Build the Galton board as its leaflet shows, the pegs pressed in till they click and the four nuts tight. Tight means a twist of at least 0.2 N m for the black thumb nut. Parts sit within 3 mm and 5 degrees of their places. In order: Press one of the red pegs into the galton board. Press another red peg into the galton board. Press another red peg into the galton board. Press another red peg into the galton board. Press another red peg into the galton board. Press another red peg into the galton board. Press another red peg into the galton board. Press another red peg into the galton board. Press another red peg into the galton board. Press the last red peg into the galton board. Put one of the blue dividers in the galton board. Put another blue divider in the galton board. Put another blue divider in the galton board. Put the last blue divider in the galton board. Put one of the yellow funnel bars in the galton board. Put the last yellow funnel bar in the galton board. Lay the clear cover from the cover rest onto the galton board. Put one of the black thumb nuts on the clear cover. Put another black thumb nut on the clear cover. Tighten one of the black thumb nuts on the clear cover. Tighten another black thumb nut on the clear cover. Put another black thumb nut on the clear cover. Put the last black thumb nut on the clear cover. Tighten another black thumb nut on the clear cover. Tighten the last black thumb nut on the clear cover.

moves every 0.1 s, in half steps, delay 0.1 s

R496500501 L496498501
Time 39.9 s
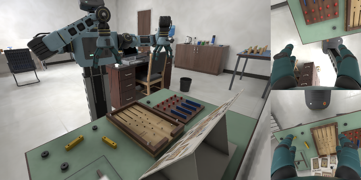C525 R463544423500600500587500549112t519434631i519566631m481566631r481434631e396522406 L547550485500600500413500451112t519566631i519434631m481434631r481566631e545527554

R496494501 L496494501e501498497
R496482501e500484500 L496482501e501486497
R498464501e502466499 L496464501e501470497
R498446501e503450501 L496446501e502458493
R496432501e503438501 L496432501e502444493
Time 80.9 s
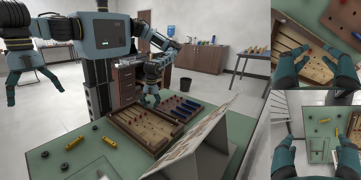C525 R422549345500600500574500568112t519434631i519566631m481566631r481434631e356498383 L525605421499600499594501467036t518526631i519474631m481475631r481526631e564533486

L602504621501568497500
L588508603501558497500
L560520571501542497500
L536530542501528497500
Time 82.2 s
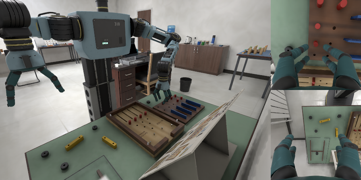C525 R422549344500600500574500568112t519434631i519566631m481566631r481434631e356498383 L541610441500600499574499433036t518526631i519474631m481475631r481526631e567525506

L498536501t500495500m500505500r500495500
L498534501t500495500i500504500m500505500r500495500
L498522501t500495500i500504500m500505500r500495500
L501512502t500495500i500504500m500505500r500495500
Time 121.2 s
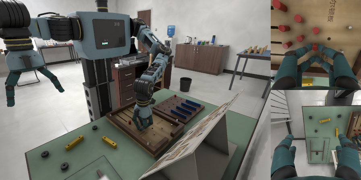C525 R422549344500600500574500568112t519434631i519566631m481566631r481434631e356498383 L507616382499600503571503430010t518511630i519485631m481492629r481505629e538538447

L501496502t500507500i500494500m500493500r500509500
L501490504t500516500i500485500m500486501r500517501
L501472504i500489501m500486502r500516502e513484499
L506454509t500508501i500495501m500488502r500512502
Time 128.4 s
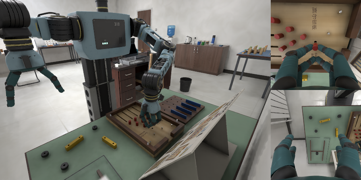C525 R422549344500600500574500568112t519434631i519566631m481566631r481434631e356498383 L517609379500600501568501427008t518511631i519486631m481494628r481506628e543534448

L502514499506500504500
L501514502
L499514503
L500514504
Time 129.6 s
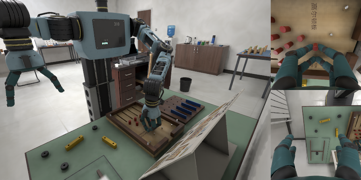C525 R421549345500600500574500568112t519434631i519566631m481566631r481434631e356498383 L517615379498600504568504427008t519511631i519487631m481494628r481506628e539536446

Li501522490m500512494r500488494
Lt500486494i501523489m500513493r500487493
Li501523489
Lt500488495i501520491m500510494r500489494
Lt500495498i500508497m500504498r500496498
L501504502t500501500i500499500m500499500r500501500
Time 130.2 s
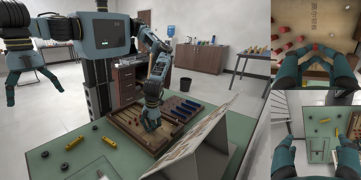C525 R422549344500600500574500568112t519434631i519566631m481566631r481434631e356498383 L517615379498600504568504427008t519511631i519487631m481494628r481506628e539536446

L501502502t500503500i500497500m500497500r500503500
L501498502t500505500i500496500m500495500r500505500
L500494504t500512501i500490500m500488502r500512502
L500490504t500514501i500490500m500487502r500513502
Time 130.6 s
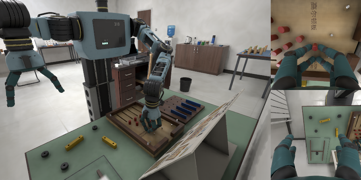C525 R422549344500600500574500568112t519434631i519566631m481566631r481434631e356498383 L517616379498600504568504427015t519514630i519483631m481491628r481509628e540536446

L500478504498496501500t500510500i500495500m500489502r500511502
L501462504500490500500t500503500m500493501r500507501
L513448512499474498500t500499500m500496501
L531442524499454498500i500501500
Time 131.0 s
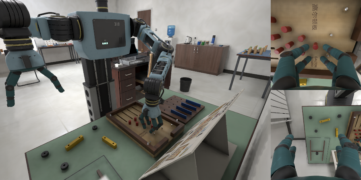C525 R422549344500600500574500568112t519434631i519566631m481566631r481434631e356498383 L517612379498600503571504429033t519525631i519476631m481479630r481521631e542535448

L556454542497434499500i500501500e563484550
L580472561498418501500t500499500
L596488574500408500500
L605496579500402500500
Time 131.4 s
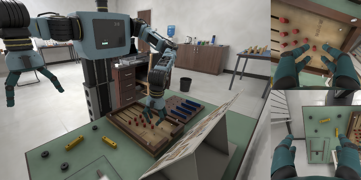C525 R422549344500600500574500568112t519434631i519566631m481566631r481434631e356498383 L525605385498600501591503458031t519523631i519477631m481477631r481522631e553533458

L605498581501402497500
L605500581501402497500
L605500581501402497500
L605500581501402497500
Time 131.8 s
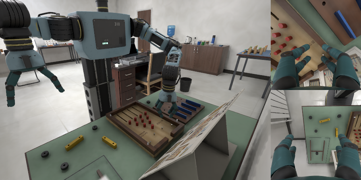C525 R422549344500600500574500568112t519434631i519566631m481566631r481434631e356498383 L542605398498600500599502511030t519523631i519477631m481477631r481522631e561533473

L599504577501408497500
L587508569501418497500
L563520550501438497500
L538528530501458497500e502502521
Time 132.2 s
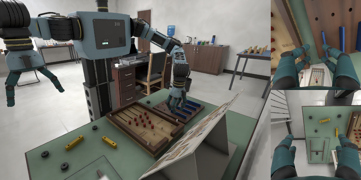C525 R422549345500600500574500568112t519434631i519566631m481566631r481434631e356498383 L557606409499600499582501557030t519523631i519477631m481477631r481522631e564533485

L517528517502476499500e500502504
hold
L501506504500496500500
hold
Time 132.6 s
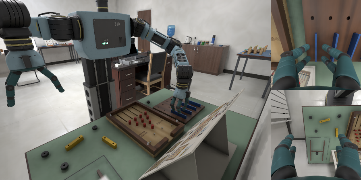C525 R422549344500600500574500568112t519434631i519566631m481566631r481434631e356498383 L561610412500600500573500568030t519523631i519477631m481477631r481522631e564533485

L501500502
hold
Lt500497500i500504500m500503500r500497500
L499512503t500495500i500505500m500505500r500496500
L499526503i500505500
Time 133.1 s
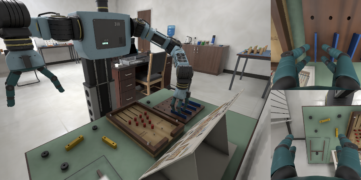C525 R422549344500600500574500568112t519434631i519566631m481566631r481434631e356498383 L561610412500600500573500568026t519521631i519479631m481479631r481521631e564533485

L499534503t500495500i500505500m500505500r500496500
L499534503t500495500i500505500m500505500r500496500
L500526504t500495500i500505500m500505500r500496500
Lt500495500i500505500m500505500r500496500
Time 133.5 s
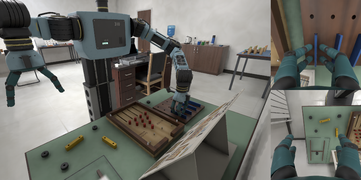C525 R422549344500600500574500568112t519434631i519566631m481566631r481434631e356498383 L561615412500600500573500568014t519515631i519485631m481485631r481516631e563535484

L501506502t500495500i500505500m500505500r500496500
Lt500495500i500505500m500505500r500496500
Lt500495500i500505500m500505500r500496500
Lt500495500i500505500m500505500r500496500
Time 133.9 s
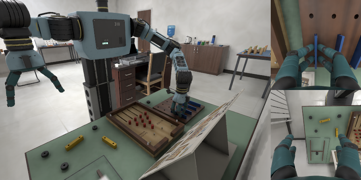C525 R422549344500600500574500568112t519434631i519566631m481566631r481434631e356498383 L561616412500600500573500568004t519509631i519490631m481490631r481512631e563536484

Lt500501500i500500499m500500499r500496501
L501498502t500501499i500500499m500500499r500496500
L501486502500504500500t500494498i500508497m500508497r500495498
L501470502500510500500t500488495i500516493m500516493r500489494
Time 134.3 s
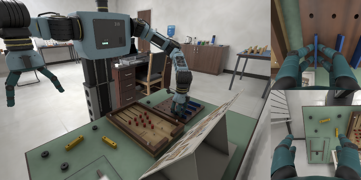C525 R422549344500600500574500568112t519434631i519566631m481566631r481434631e356498383 L561616412500600500574500568004t519510631i519490631m481490631r481509631e563536484

L499452503499526498500t500485494i500521490m500522490r500482490
L494440502500544500500m500520490
L473436502500568500500m500519491
L447440497500588500500i500520490
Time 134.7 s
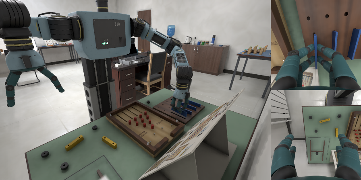C525 R422549344500600500574500568112t519434631i519566631m481566631r481434631e356498383 L560607412500600500586500551000t519507631i519491631m481492631r481509631e565532486

L417456496500604500500
L394474493500616500500
L377488493500622500500
L372496493500624500500e489500451
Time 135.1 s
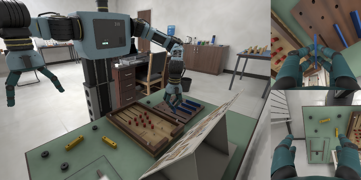C525 R422549344500600500574500568112t519434631i519566631m481566631r481434631e356498383 L545602410501600499600499494000t519507631i519491631m481492631r481509631e565531483

L370498491500624500500
L370498491500626500500
L370498491500626500500
L369498494502626499500
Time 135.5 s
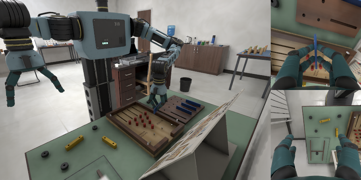C525 R422549344500600500574500568112t519434631i519566631m481566631r481434631e356498383 L525602409501600499573499432000t519507631i519491631m481492631r481509631e562531474

L369500494500626500500
L370498493500626500500
L370498493501624502500
L370498493501624502500
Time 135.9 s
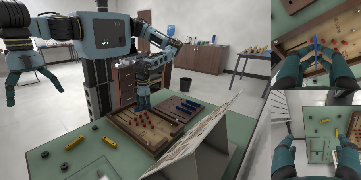C525 R422549344500600500574500568112t519434631i519566631m481566631r481434631e356498383 L504602407501600499513499401000t519507631i519491631m481492631r481509631e556532461

L372498493500622500500
L379500494500616500500
L399510495500604500500
L424524498500588500500
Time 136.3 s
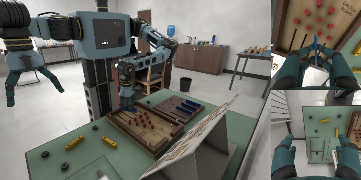C525 R422549344500600500574500568112t519434631i519566631m481566631r481434631e356498383 L485602406501600500450500413000t519507631i519491631m481492631r481509631e546531448

L452536500498564501500
L475538501499542503500
L490530502499522503500
hold
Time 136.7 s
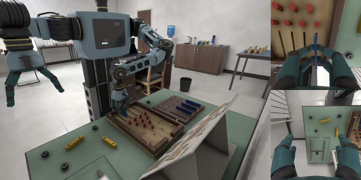C525 R422549344500600500574500568112t519434631i519566631m481566631r481434631e356498383 L478608405500600500427500431000t519507631i519491631m481492631r481509631e541532445

hold
hold
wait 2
L500504504499504498500
L500510504499506496500
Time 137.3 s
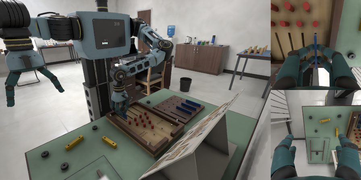C525 R422549344500600500574500568112t519434631i519566631m481566631r481434631e356498383 L478609405500600500426500432000t519507631i519491631m481492631r481509631e541532445

L500514504496508495500
L500514504
L500514504
L499514503i500521489m500519490r500483492
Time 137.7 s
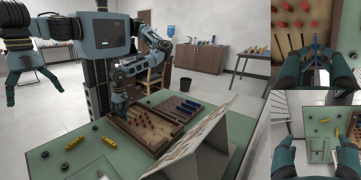C525 R422549344500600500574500568112t519434631i519566631m481566631r481434631e356498383 L478611406502600498424500435000t519507631i519491631m481492631r481509631e540533445

L501514502
L501514502
L501514502500500500500
L501516502
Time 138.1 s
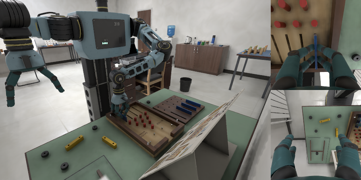C525 R422549344500600500574500568112t519434631i519566631m481566631r481434631e356498383 L478614406502600498424500435000t519507631i519491631m481492631r481509631e539534445

L501512502
hold
hold
hold
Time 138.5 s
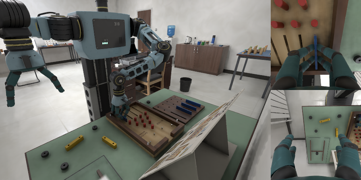C525 R422549344500600500574500568112t519434631i519566631m481566631r481434631e356498383 L479615406502600498424500435000t519507631i519491631m481493631r481509631e539535445

Lt500491496i500514494m500512494r500489495
L499500503t500498499i500503499m500503499r500497499
L499498503t500502500i500498500m500498500r500502500
L499496503t500504500i500497500m500497500r500504500
L499492503t500507500i500494500m500493500r500507500
L501488504t500515500i500485500m500485500r500515500
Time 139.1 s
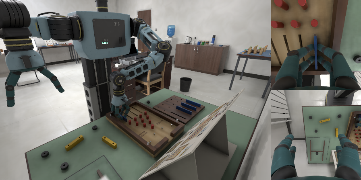C525 R422549344500600500574500568112t519434631i519566631m481566631r481434631e356498383 L478615406502600498424500435006t519510631i519488631m481490631r481512631e539534445

L501476504500496500500t500512500i500489500m500487500r500511500
L504462505500488500500m500492500r500507500
L517452504500470500500t500502500
L533450508500450500500
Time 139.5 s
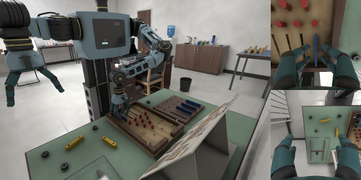C525 R422549344500600500574500568112t519434631i519566631m481566631r481434631e356498383 L479611406502600498426500433030t519523631i519477632m481477631r481523631e541533445

L563462514500426500500
L591478518501406502500
L614490521501390502500
L628498524501380502500
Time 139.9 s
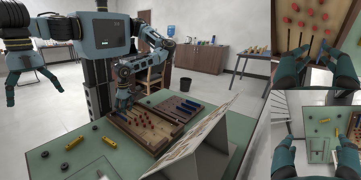C525 R422549344500600500574500568112t519434631i519566631m481566631r481434631e356498383 L489605407502600499458500409031t519523631i519477631m481477631r481523631e550532453

L633500527500376500500
L635500526500374500500
L638500527500374500500
L638500527500374500500
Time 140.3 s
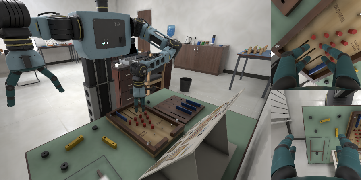C525 R422549344500600500574500568112t519434631i519566631m481566631r481434631e356498383 L509605411501600500525500403031t519523631i519477631m481477631r481523631e560532468

L638500527500374500500e536488585
L636500528500374500500
L635500526500374500500
L635500526500374500500
